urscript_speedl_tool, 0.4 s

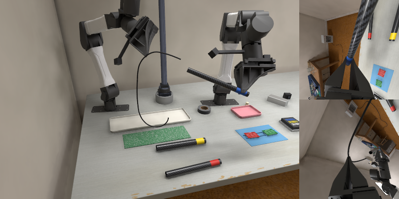R -19 155 616, 50 22 -84, 56 66 50, 2. L 277 258 548, -3 78 -63, -1 63 78, 15. Camera 1325, -1 46 89, 100 3 0

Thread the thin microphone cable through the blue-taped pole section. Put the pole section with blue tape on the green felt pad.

speedl(in_tool([0.000, 0.000, -0.001, 0.00, 0.00, 0.00]), a=5) # right
rq_move(255) # right
speedl(in_tool([-0.003, 0.000, 0.000, 0.00, 0.00, -0.01]), a=5) # left
rq_move(238) # left
